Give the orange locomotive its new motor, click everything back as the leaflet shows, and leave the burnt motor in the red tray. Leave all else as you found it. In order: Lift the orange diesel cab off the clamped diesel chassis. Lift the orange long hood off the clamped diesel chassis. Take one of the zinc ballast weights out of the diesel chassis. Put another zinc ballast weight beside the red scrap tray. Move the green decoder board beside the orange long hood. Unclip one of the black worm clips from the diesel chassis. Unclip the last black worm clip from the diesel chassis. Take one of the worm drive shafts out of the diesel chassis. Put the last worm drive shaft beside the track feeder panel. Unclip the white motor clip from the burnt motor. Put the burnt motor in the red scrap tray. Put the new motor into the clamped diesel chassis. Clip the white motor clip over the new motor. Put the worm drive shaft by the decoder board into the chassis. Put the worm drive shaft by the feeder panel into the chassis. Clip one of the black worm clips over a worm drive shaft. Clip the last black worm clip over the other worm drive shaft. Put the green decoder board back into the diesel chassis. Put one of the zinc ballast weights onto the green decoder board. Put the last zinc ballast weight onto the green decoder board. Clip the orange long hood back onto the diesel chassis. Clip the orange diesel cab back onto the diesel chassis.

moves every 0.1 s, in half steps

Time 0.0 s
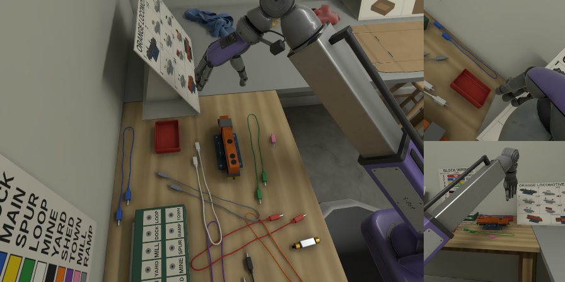C556 R504614372500600500401500485093t515490622i521603619m504605623r487605619l472601598e548578368

R502498500
B496497500
B486489500
B474479500
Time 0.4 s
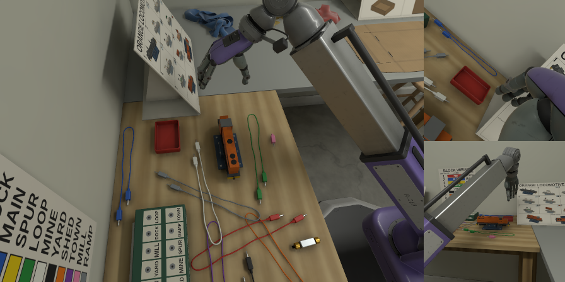C556 R506614374500600500401500485093t515490622i521603619m504605623r487605619l472601598e550578371

B465472500
B461470500
B464472500
B472478500
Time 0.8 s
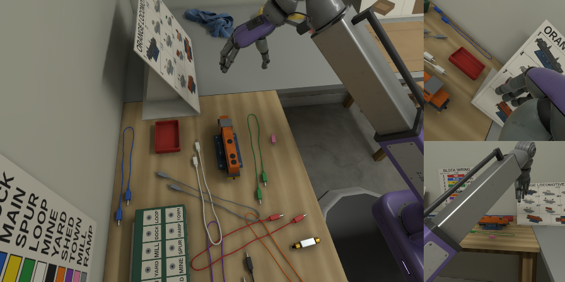C556 R520613389500600500401500486093t515490622i521603619m504605623r487605619l472601598e564578385

B484487500
R498500496
hold
hold
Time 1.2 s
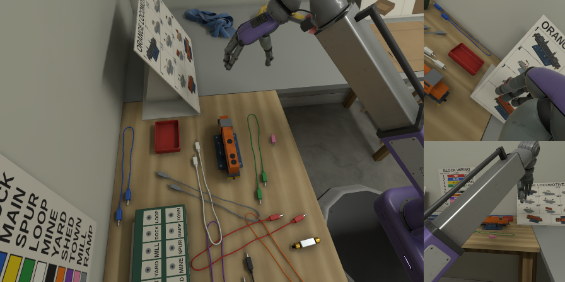C556 R523614392500600500401500485093t515490622i521603619m504605623r487605619l472601598e567578389

hold
hold
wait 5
R502500500e500500500
Re500500500
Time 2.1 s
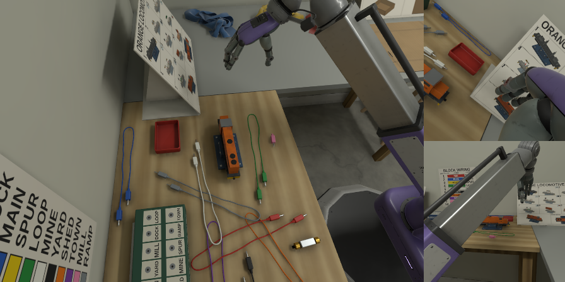C556 R523614393500600500401500485093t515490622i521603619m504605623r487605619l472601598e567578389

Re500500500
Re500500498
Re500498498
Re500498500
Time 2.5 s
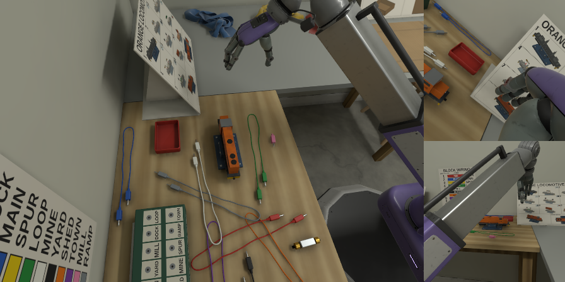C556 R523614393500600500401500486093t515490622i521603619m504605623r487605619l472601598e567578389

Re502496500
Re500498498
R500500500e502496500
Re500496498
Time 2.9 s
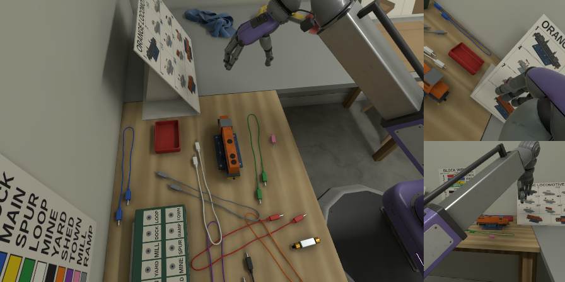C556 R523614393500600500401500485093t515490622i521603619m504605623r487605619l472601598e568577389

Re502496498
Re502498500
Re502496500
Re502494500
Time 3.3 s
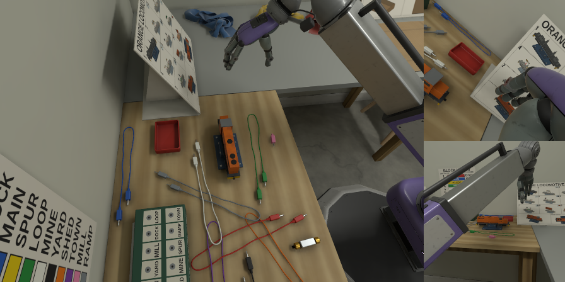C556 R523614393500600500401500486093t515490622i521603619m504605623r487605619l472601598e568577388

Re502494498
Re502496498
Re502496498
Re502496500
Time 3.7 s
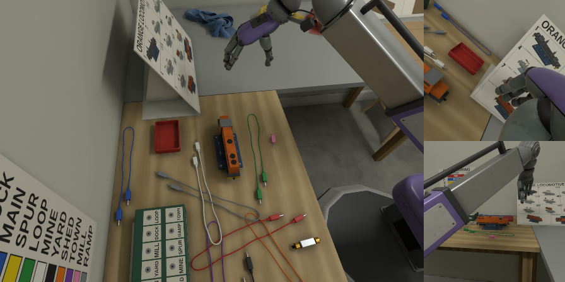C556 R523614393500600500401500485093t515490622i521603619m504605623r487605619l472601598e568576388

Re502496500
Re502494500
Re502494498
Re502494498
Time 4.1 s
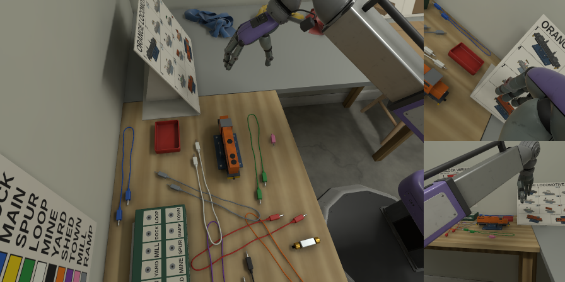C556 R523614393500600500401500486093t515490622i521603619m504605623r487605619l472601598e569575388

Re502496498
Re502496500
Re502494500
Re502494500
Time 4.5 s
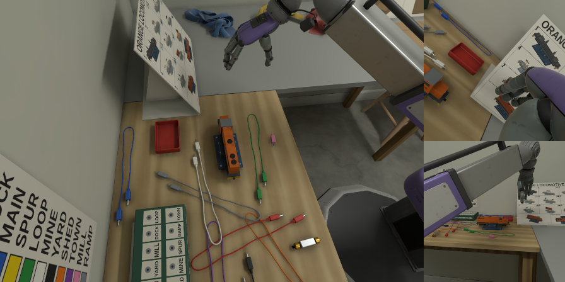C556 R523614393500600500401500485093t515490622i521603619m504605623r487605619l472601598e569574388

Re502494498
Re502494498
Re502494498
Re502494498
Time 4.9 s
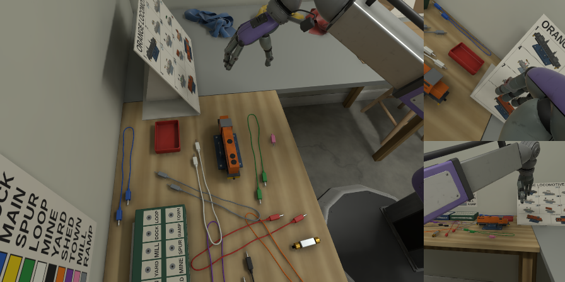C556 R523614393500600500401500486093t515490622i521603619m504605623r487605619l472601598e569573387

Re502494498
R502496498e502492498
Re502494498
Re502496500
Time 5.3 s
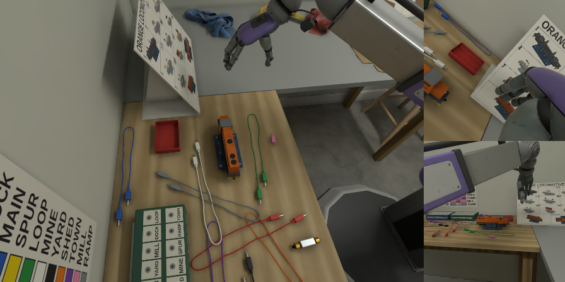C556 R523614392500600500401500485093t515490622i521603619m504605623r487605619l472601598e570572387

Re502496500
hold
Re502496500
R500496500e500496500
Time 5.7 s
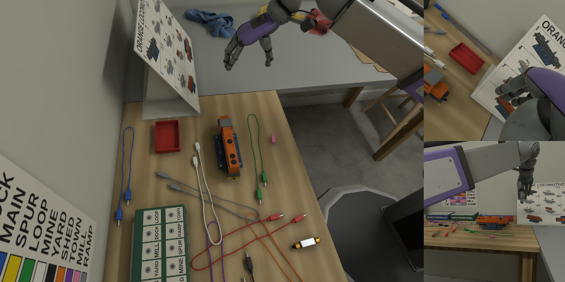C556 R523614392500600500401500485093t515490622i521603619m504605623r487605619l472601598e570571387

Re500494500
hold
R502498500
hold
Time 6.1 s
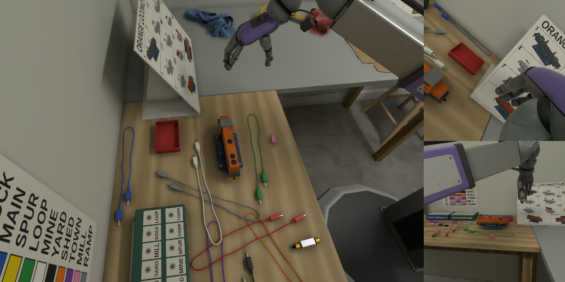C556 R523614393500600500401500486093t515490622i521603619m504605623r487605619l472601598e570571387

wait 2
Rm500499500
Ri498500500m500488501r500493502l500499501
Ri496500500m500458493r500469502l501484506
Ri495500500m501445481r502439484l505455503
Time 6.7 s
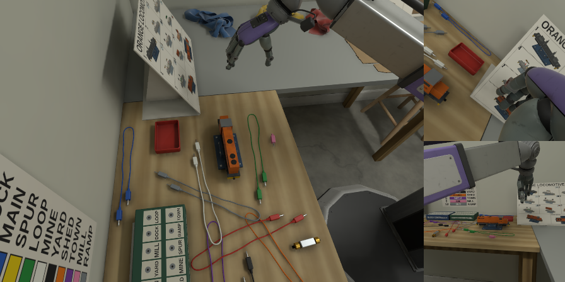C556 R523614393500600500401500486086t515490622i518603619m504578622r488586623l472592603e570571387

Rm502449469r503437461l508440484
Rr501458458l508451470
Ri499500500r501485473l505475473
Rm501495492r501498491l503492483
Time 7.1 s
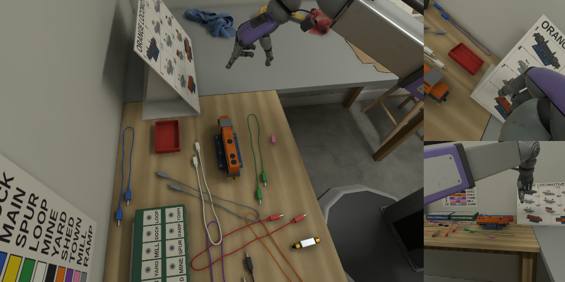C556 R523614393500600500401500486066t515490622i516603619m506539593r491532580l480535578e570571387

Rm501497493r501500496l502497492
R500502494t500504500i500497501l502498495
R493510483t500507500i500494502
R485518469t500510500i500491503
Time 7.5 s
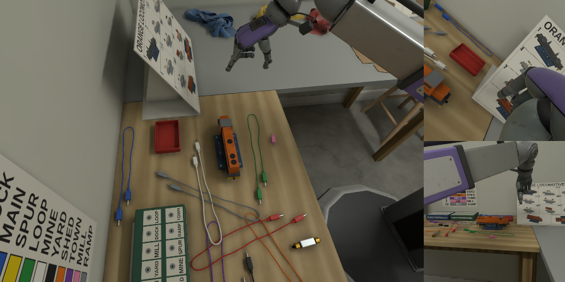C556 R522615390500600500401500486057t515495622i516599620m507536587r491532578l481532571e569572385

R480526455t500511500i500490503
R477532446500502500500t500511500i499490502
R473538442t500511500i499490502
R471538440t500510500i500489501
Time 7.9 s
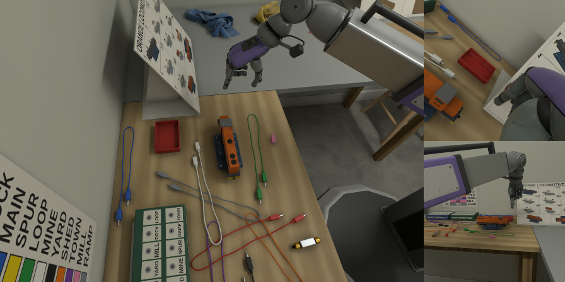C556 R517623379500600500401500486038t515508622i515587623m507536587r491532578l481532571e566578376

R471540438500502500500t500508500i500489501
R473538438t500506500i500495500
R473540438t500504500i500496500
R478544448500500502500t500504500i500499500
